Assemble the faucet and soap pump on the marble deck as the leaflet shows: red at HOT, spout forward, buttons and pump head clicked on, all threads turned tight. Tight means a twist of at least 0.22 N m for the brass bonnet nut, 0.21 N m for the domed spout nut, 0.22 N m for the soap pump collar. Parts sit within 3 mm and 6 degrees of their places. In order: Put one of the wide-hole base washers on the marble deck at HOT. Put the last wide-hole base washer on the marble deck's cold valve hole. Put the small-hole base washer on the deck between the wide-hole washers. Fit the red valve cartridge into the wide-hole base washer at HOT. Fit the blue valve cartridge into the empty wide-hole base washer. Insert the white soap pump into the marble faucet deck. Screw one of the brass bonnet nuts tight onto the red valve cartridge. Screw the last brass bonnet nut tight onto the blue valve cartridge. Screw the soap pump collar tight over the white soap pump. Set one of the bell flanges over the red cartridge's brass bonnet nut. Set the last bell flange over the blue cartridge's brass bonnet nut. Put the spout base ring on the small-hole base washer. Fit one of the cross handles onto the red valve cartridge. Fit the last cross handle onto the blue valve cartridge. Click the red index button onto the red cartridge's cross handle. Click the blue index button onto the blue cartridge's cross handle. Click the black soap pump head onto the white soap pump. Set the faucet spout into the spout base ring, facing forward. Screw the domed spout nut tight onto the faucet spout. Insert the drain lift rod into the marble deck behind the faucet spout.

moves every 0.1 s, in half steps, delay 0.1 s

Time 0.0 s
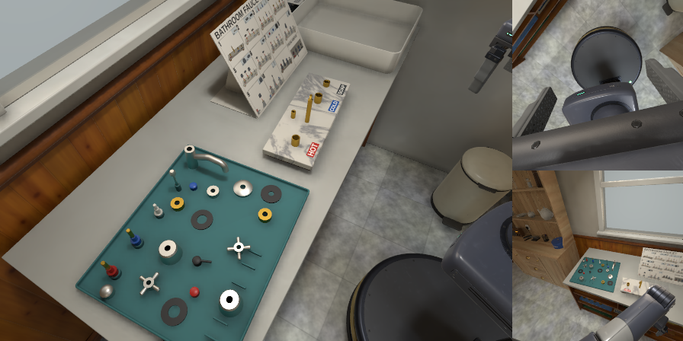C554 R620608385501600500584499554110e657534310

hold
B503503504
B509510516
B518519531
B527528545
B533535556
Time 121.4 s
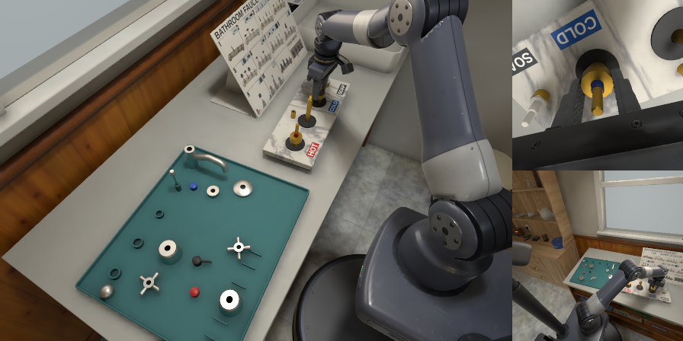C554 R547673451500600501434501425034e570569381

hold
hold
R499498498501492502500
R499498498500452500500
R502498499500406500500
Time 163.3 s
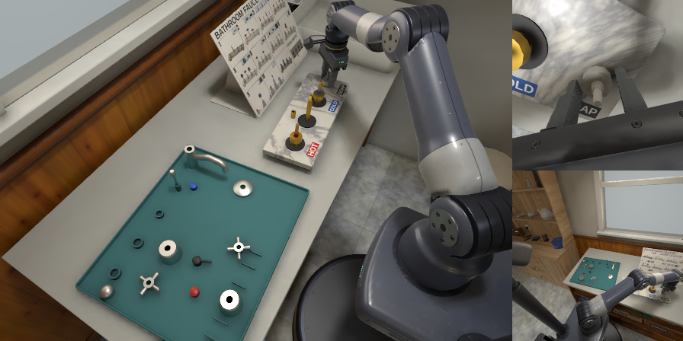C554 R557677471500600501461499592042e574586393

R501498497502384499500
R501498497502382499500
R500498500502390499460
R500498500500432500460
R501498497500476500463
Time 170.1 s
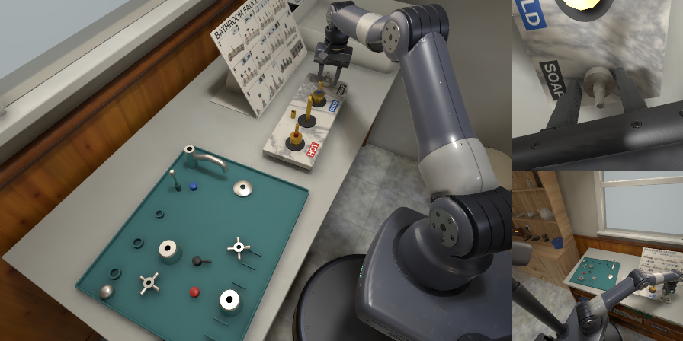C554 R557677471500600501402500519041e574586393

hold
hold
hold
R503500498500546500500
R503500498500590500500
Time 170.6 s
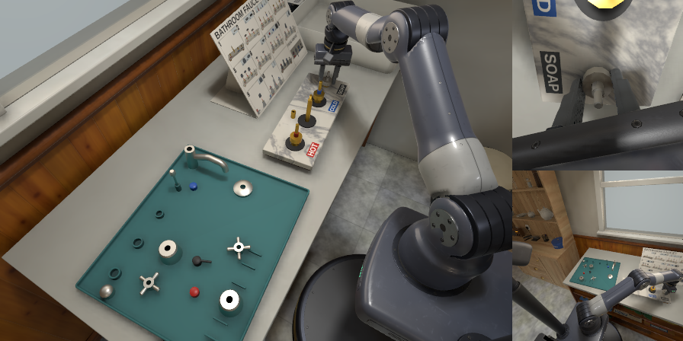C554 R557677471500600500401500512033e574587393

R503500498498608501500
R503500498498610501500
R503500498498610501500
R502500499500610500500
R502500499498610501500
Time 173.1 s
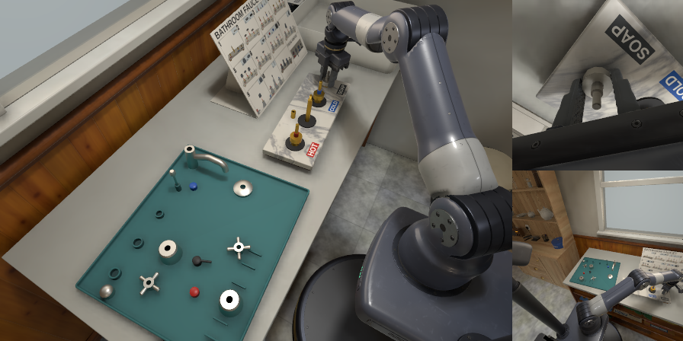C554 R557677471499600500551500414033e574587393

R504498500502522499500
R504498500500524500500
R504498500500524500500
R504498500500518500500
R504498500500512500500
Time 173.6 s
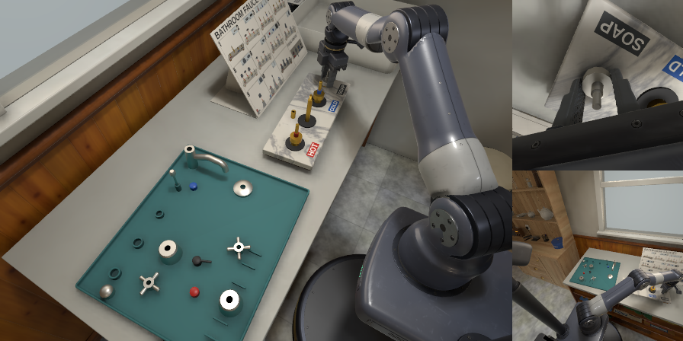C554 R557677471499600500532501405033e574586393

R504498500500508500500
R504498500500508500500
R504498500500510500500
R502498499500498500500
hold
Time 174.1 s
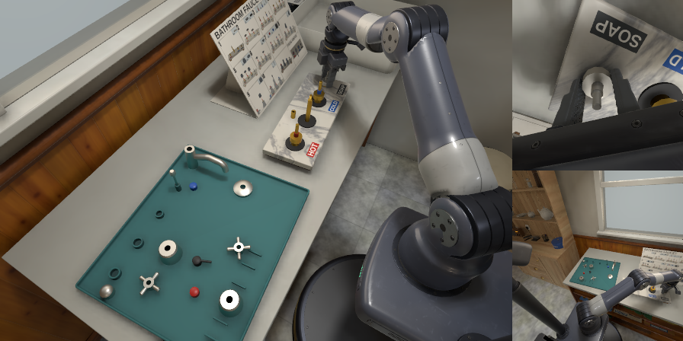C554 R557677471499600500526501403033e574586393

hold
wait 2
R502498499500510500500
R502498499500518500500
hold
R501498497500506500500
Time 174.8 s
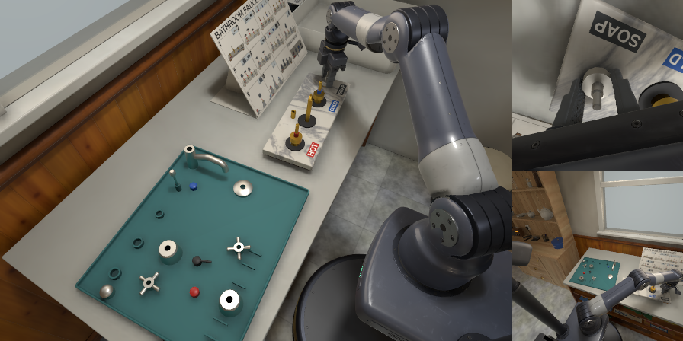C554 R557677471499600500523500403033e574587393

hold
hold
R499498498500502500514
hold
hold
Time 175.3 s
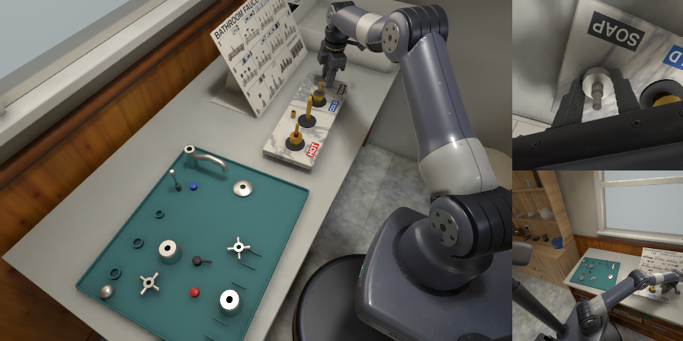C554 R557677471499600500521500402039e574587393

R502498499
R502496499
R501478497
R501458497
R501444497
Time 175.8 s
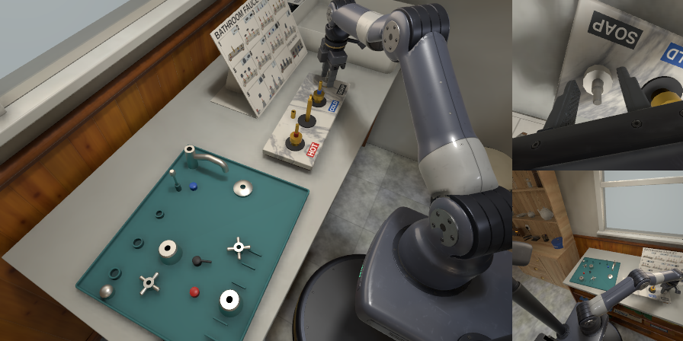C554 R557674471499600500520500402047e575586393

R501434497
R498416497500494500500
R494402490500486500500
R476408463500480500500
R455424436500474500526
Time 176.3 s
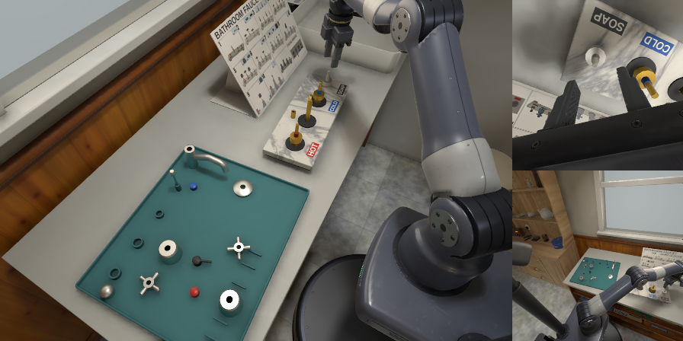C554 R556653469499600500527500404047e575578388

R437458412500470500500
R428492401500468500500
R424508399500466500500
R423510397500464500500
R426510398500464500500
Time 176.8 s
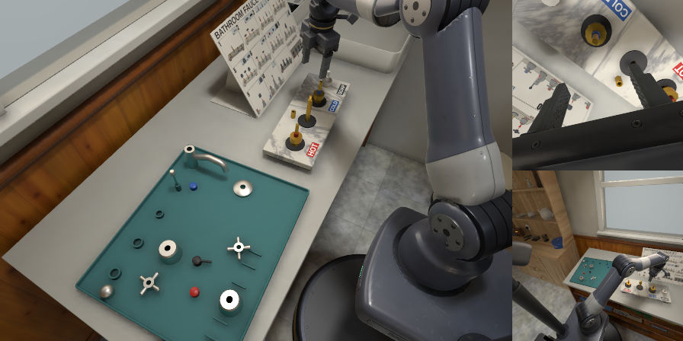C554 R537647445499600501554501416073e569560372

R426510398500462500500
R424510399500462500500
R424510399497462499500
R427510399497460499500
R427510399500460500500
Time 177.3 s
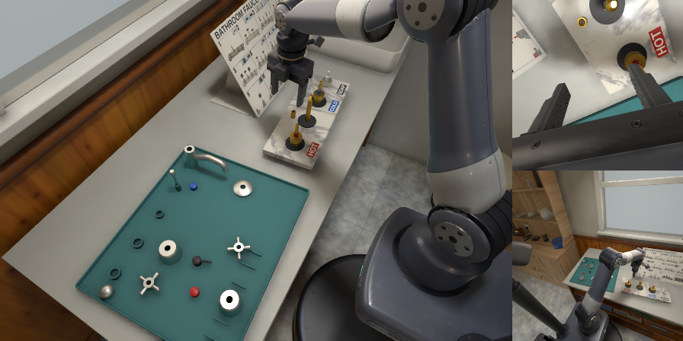C554 R516650417500600500581500441073e561552357

R424510399501460502500
R424510399498458501500
R427510399498458501500
R426510402498460501500
R425510400500460500500
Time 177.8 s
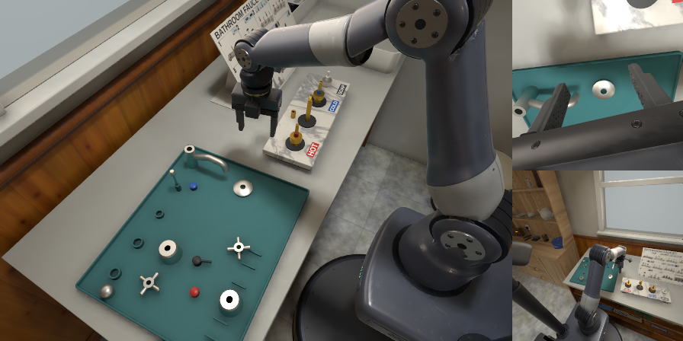C554 R495653389500600500597500477073e553549345

R425510400500460500500
R426510398498460501500
R425510400498462501500
R425510400498464501500
R424510399500464500500
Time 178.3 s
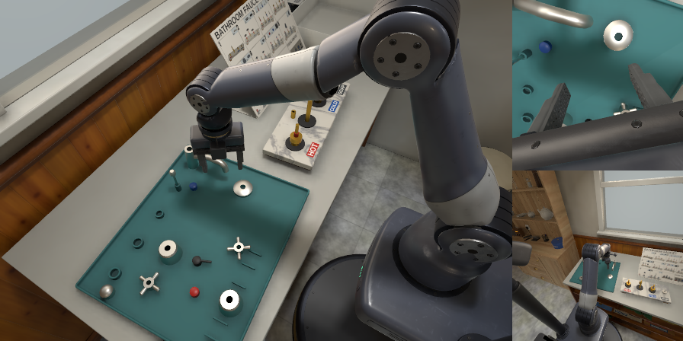C554 R474656362500600500599499514073e543552334

R425510400500464500500
R425510400498466501500
R426512402499468503500
R427518404499470503500
R438540418498474501500
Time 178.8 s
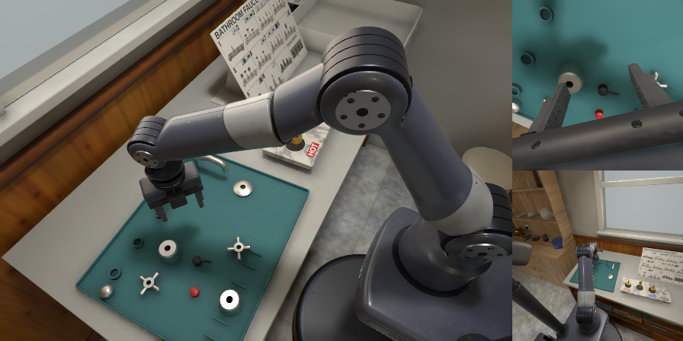C554 R453660334500600501589499545073e529560323

R453560437500478500500
R475560466500488500500
R491544489498496501500
R500522500
hold
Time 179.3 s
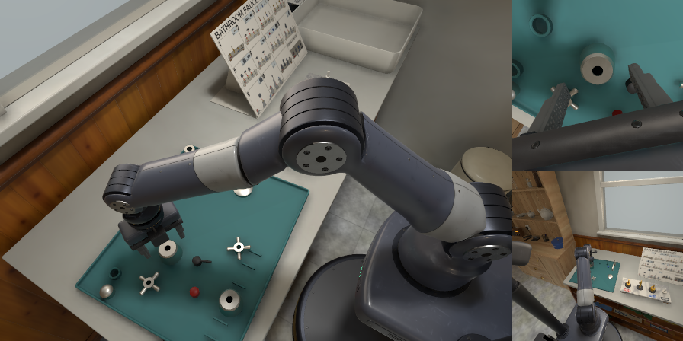C554 R444673322501600500583499556073e518571317

hold
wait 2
R504498502
R505498504
R505498504
hold
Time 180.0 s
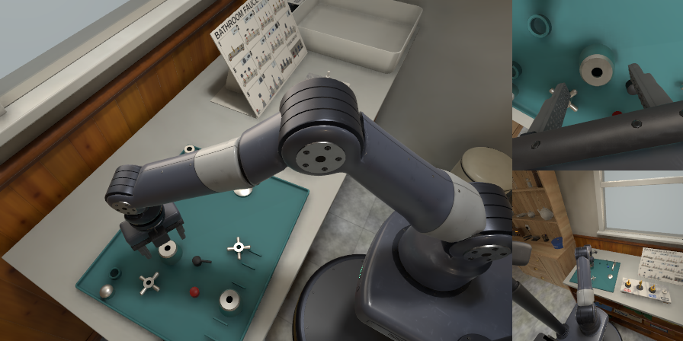C554 R444674322500600500583500556073e518572317

hold
R503510501
R503524501
R503536501
R501538502501500502500
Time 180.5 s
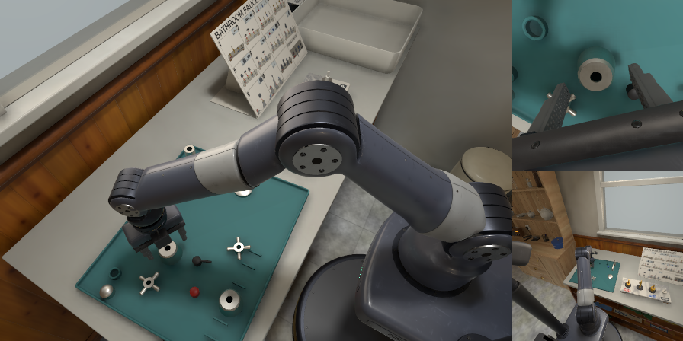C554 R444677323500600500583500556073e517573317

R500530500
R502518499
hold
R503500501
hold
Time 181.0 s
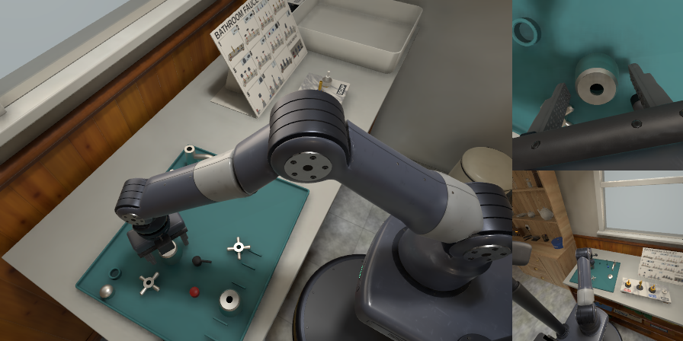C554 R444683323500600501583500556073e515576317

hold
R503498501500500500460
R503498501500500500460
R503498501500500500460
R503498501498500501460
R503498501498500501460
R503498501500500500490
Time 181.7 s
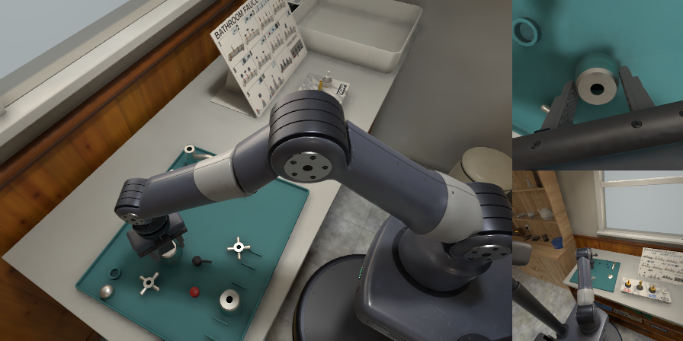C554 R444683322500600500583500556051e515576318

R504496502500500500490
R508478505500500500490
R515458514500498500500
R539446539500494500500
R566446565500492500500
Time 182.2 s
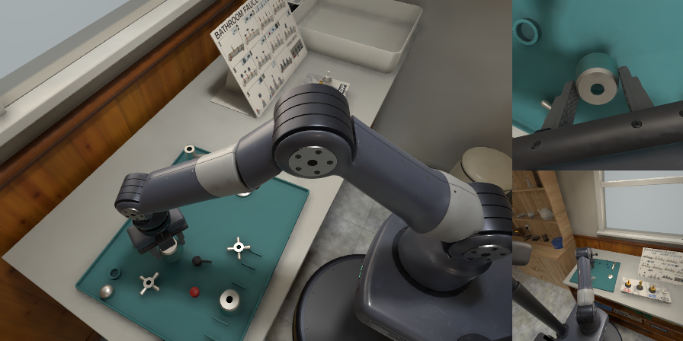C554 R446679324500600500582500557050e517573318

R583452581500488500500
R590460586500486500500
R592464590500486500500
R592464590502486499500
R591464591502484499500
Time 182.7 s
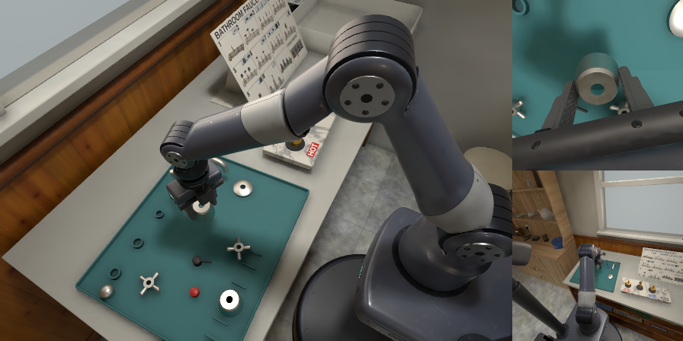C554 R467667345499600500576501565050e533557328

R593464591500484500500
R592464590500484500500
R591464591502484499500
R591464591502484499500
R591464591502484499500
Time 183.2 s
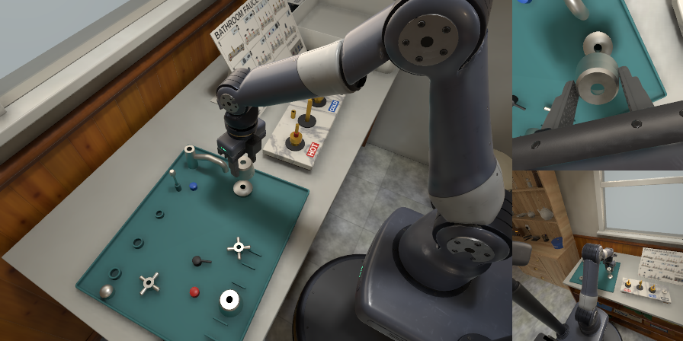C554 R491658370499600500565501576050e551547336

R591464591502484499500
R591466591502486499500
R592470592500486500500
R586480586500488500500
R565516566502492499500
